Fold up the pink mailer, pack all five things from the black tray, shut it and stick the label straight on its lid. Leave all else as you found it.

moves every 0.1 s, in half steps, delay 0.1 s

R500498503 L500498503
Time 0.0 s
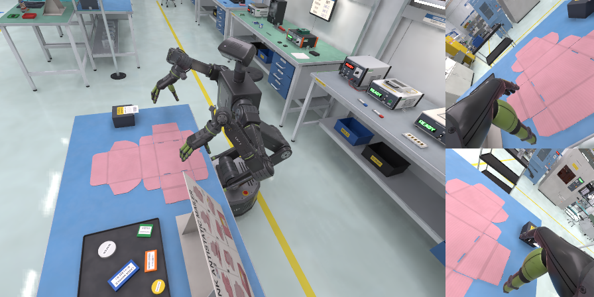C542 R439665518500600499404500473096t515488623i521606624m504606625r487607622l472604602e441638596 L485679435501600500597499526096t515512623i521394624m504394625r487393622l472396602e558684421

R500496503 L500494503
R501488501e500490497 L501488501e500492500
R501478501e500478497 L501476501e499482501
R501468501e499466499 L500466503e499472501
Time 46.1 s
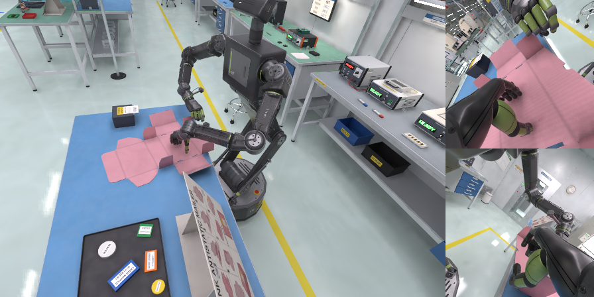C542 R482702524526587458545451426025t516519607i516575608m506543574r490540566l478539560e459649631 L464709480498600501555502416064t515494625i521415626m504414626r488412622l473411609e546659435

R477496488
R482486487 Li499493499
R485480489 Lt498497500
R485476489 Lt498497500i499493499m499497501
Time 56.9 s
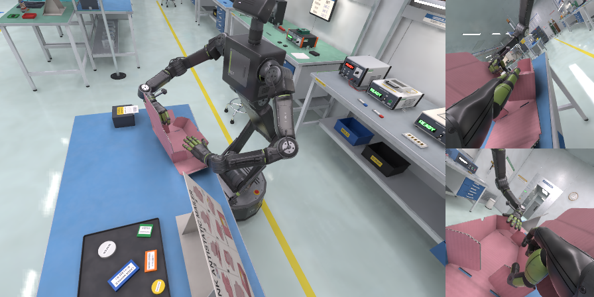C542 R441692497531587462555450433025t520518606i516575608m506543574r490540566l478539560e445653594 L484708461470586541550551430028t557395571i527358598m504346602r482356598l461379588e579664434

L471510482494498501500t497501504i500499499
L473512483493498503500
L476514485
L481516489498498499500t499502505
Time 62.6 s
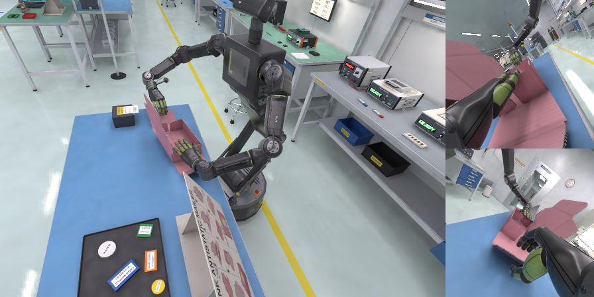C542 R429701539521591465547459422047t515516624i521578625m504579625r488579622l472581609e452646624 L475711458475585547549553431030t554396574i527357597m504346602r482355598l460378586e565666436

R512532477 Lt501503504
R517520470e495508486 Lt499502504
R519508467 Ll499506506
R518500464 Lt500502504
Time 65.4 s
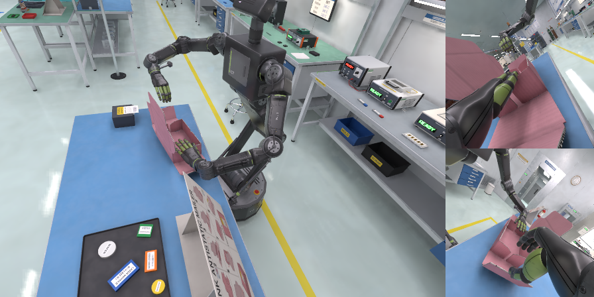C542 R435673537518593468549463421048t515516624i521578625m504579625r488578622l472581609e451632632 L476711459474585546548553430028t548395575i527357597m504346602r482355598l461377585e566666436

R494502505500500497500 Lt503502503l496506505
Lt502502503l496506505
Ll496506504
Lt502502502l496506504
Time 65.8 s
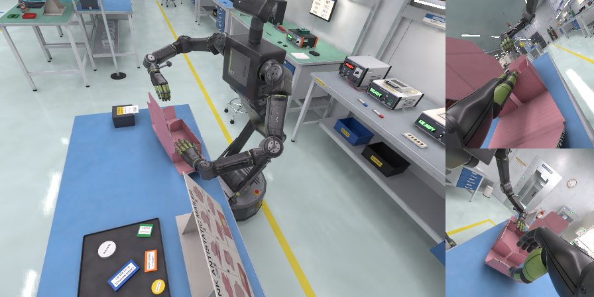C542 R434674539519593468548462421048t515516624i521578625m504579625r488578622l472581609e451632632 L476711459474585546548553430028t549394575i527357597m504346602r482355598l460377585e566666436

Ll496505503
Ll496504502
R497502493 Ll496504502
Ll496504502
Ll496503501
R498500496 Ll496503501
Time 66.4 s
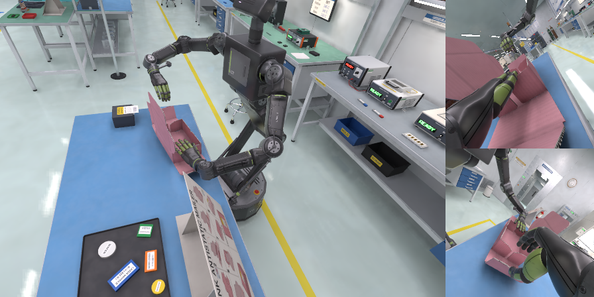C542 R434674538519593468548463421048t515516624i521578625m504579625r488578622l472581609e451632632 L476711458474585546548553430028t549394574i527357597m504346602r482355598l460376584e566666436

Ll496502500
R497502498 Ll496502500
R491508516497500498500 Ll496502500
R482516539494500495500e512488521 Ll496502500
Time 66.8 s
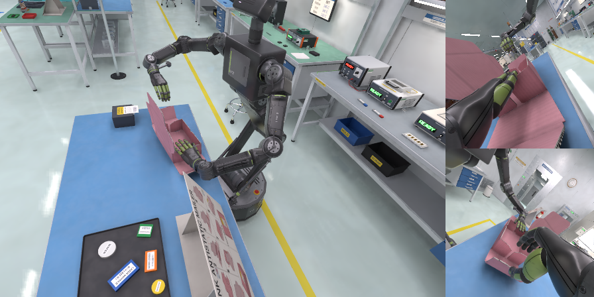C542 R433675540520592467548461421048t515516624i521578625m504579625r488578622l472581609e452632633 L476711458475585546548553430027t549394574i527357597m504346602r482355598l459374580e565666436

R479528554490500493500 Ll497502500
R477540552487500493500 Ll497502500
R485558534490500493500 Ll498502500
R493570510494500495500 Lt501503504l498502501
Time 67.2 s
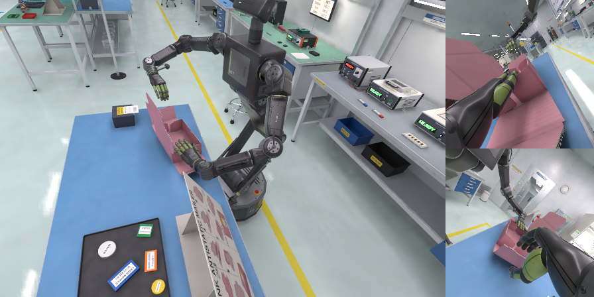C542 R429683550524588459546453425048t515516624i521578625m504579625r488578622l472581609e454633635 L476711459475585546549552430027t549394573i527357597m504346602r482355598l458372578e565666436

R504568488495500496500 Ll498502501
R512556477494500495500 Ll499503501
R517538470494500495500 Lt501503505l499503502
R517522466494500495500 Ll499503502
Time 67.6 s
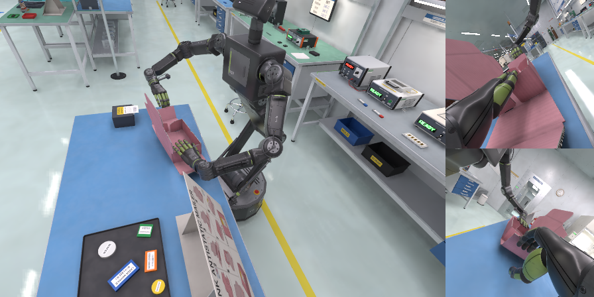C542 R432696546527585455544447427048t515516624i521578625m504578625r488578622l472581609e454641631 L476712458476585547550552431027t550394572i527357597m504346602r482354597l458374579e565666436

R518514464489500495500 Ll500503502
R521510464484500491500 Lt500504507
R522508462483500490500 Lr500502502l501503503
R522504459484500491500e514544478 Ll501502503
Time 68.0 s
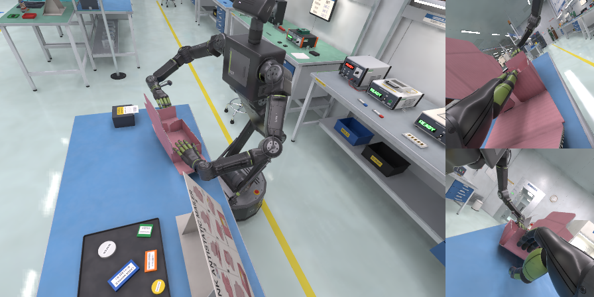C542 R436698539532578446540437434047t515516624i521578625m504578625r488578622l472581609e455648627 L476712458477585547550552431027t550394573i527357597m504346602r483354596l458376581e565666436

R522498459489500492500e517544480 Lt500505507r500502503l501502504
R524494460492500494500 Lt500505508r499502502
R526492457495500496500 Lt499505508l500502504
R526488457 Ll500502504
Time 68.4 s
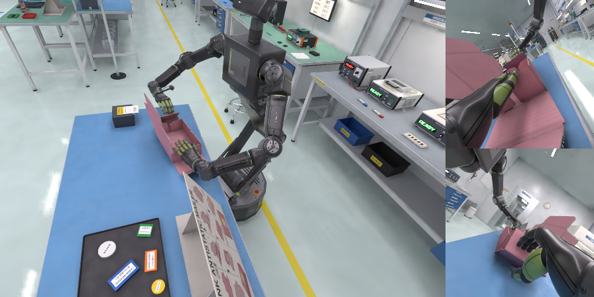C542 R441696530536572440537430439047t515516624i521578625m504578625r488578622l472581609e458655624 L476712459477585547550552431028t550394574i527357597m504346602r483356598l459376582e565666436

R526486457 Lr499501501l501503504
R525486454 Lr499501502l501503505
R525488454m500502501
R525488454 Lr499500500l500504505
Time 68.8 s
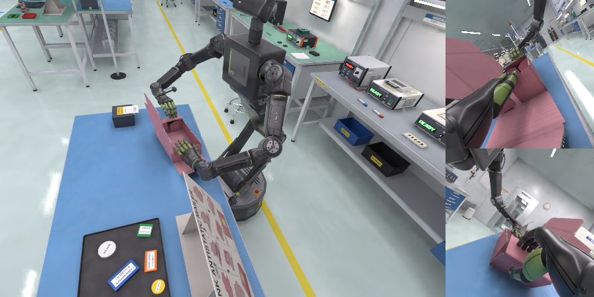C542 R447693521536572440537430439047t515515625i521578625m504578625r488578622l472581609e458656621 L476711459477585547550552431028t550395575i527357597m504346602r482356599l460375582e565666436

R523492458e493504485 Ll500504505
R520496465502500501500 Lr500500499l500504506
R514500473511500505500 Lr500499499l500504505
R510506480521500512500m500498500 Ll500506507
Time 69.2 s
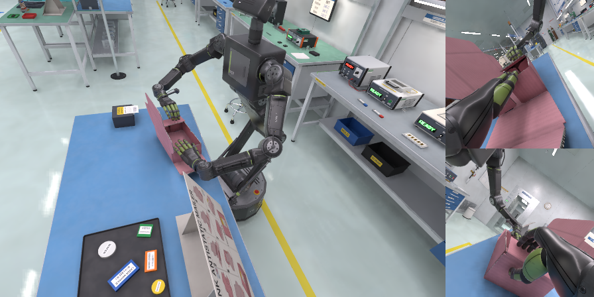C542 R451692514535575443539433436050t515514625i521578625m504580626r488578622l472581609e456656619 L476711459476585547549553431029t550395575i527357597m504346602r482356598l460374582e565666436

R508508486527500517500 Ll499507508
R507510487532500518500m500497499 Ll499506507
R505512489533500519500 Lt499503505
R505512489533500519500
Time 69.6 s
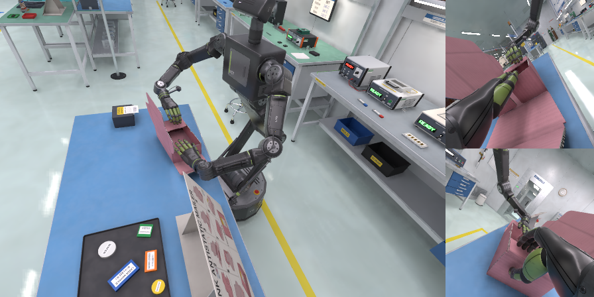C542 R452695512524589461546455424048t515515625i521578625m504578625r488578622l472581609e450650617 L476711459476585547549553431029t550395575i527357597m504346602r482355598l461376584e565666436

R504514491532500518500
R504518491530500519500m501499500e471470472
R501520491530500519500 Lt500503505l498506506
R500522493530500517500
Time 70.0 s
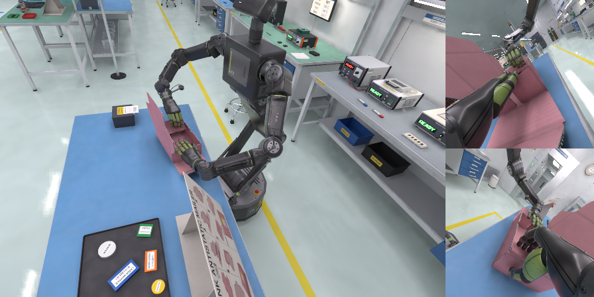C542 R453698512512597480551477417048t515515625i521578625m504578625r488578622l472581609e446645613 L476711458476585547549553431028t550395575i527357597m504346602r482355598l461376584e565666436

R502524494528500515500m500499501 Ll498506506
R501524496524500515500
R500516497515500511500 Lt500503505
hold
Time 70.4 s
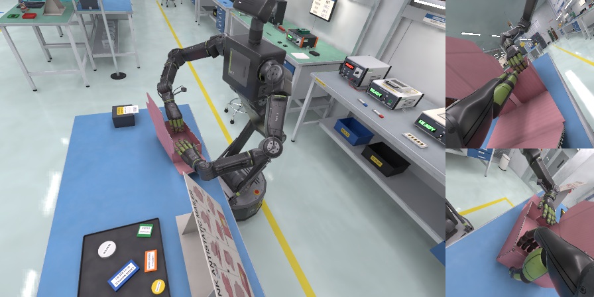C542 R453703511500600500552500414048t515515625i521579625m505578626r488578622l472581609e442643604 L476711458476585547549553431028t550395575i527357597m504346602r482355598l460378586e565666436

Rm499499500 Lt500503504
hold
hold
Lt499502505
Lt500502505
